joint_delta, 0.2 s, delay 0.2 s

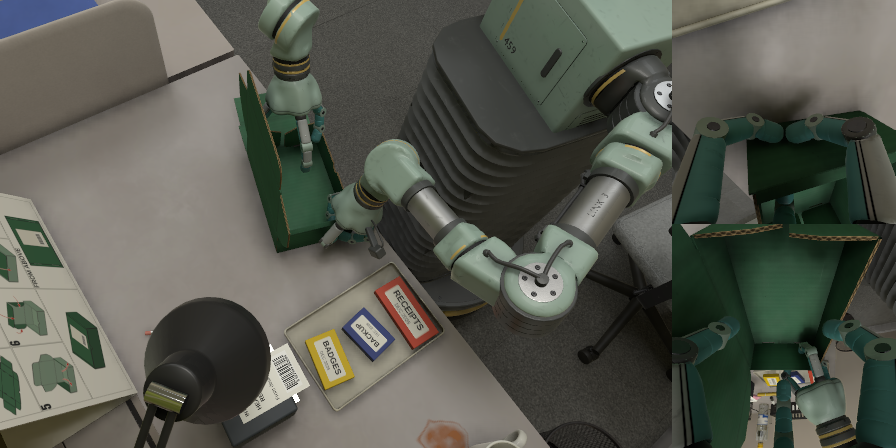R joints 84 28 -80 95 -115 93 73, 524 -33 871, 3 36 -93, -83 53 18, 92, tips 0 -58 147, 45 26 146, -46 26 147. L joints 85 33 -100 114 -143 92 84, 497 116 769, 28 -3 -96, 87 43 24, 10, tips 0 11 129, 9 -4 129, -15 -8 129. Torso joints 260. Base. Camera 763 448 1660, -28 -36 -89, -91 39 13

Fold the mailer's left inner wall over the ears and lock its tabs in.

R528420461436481534509487t500507500i493496500m507496500 L498500498500499500500490t499499501i486500491m524506482 B500500500
